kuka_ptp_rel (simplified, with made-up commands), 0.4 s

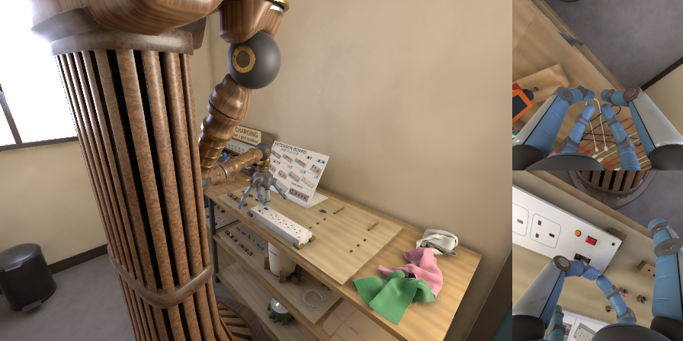R joints 74 -35 -79 105 -34 -96 -60, 468 23 61, 0 0 -100, 52 86 0, 2, tips 0 -11 163, 122 0 174, 0 10 163, -131 1 170. L joints 89 79 -117 94 76 -64 0, 495 653 130, 0 0 -100, -98 18 0, 24, tips 0 22 179, 21 0 179, 0 -21 179, -22 0 179. Torso joints 510. Camera -393 -626 677, 72 58 -37, 63 -78 0

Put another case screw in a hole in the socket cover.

R: PTP_REL {A1 -5.51, A2 -0.02, A3 8.48, A4 5.25, A5 9.57, A6 3.76, A7 -3.62}
R: GRIP(0.4)
L: PTP_REL {A1 0.03, A2 0.02, A3 0.00, A4 0.07, A5 -0.02, A6 0.00, A7 0.04}
L: GRIP(23.7)
